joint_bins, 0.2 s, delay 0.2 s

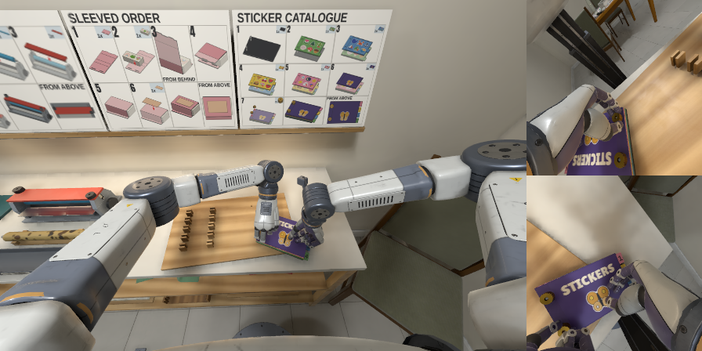R joints 90 42 -118 123 73 -69 168, 394 -122 50, -7 56 -82, 11 -82 -57, 13, tips 15 33 124, 24 61 126, 6 61 126, -10 40 66, -21 39 59. L joints 69 6 -90 72 105 -102 -120, 419 -10 46, -4 1 -100, 99 -14 -4, 13, tips 15 -33 124, 24 -61 124, 6 -62 125, -10 -43 56, -22 -42 51. Torso joints 729. Base. Head -3 45. Camera 129 -3 623, 70 -3 -71, -4 -100 0

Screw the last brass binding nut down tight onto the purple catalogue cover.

128 128 128 128 128 128 128 55 128 128 128 128 128 128 128 128 128 128 128 128 128 128 128 125 136 134 134 131 137 147 56 128 128 128 128 128 128 128 127 128 128 128 128 128 128 128 128 128 128 128 128 128
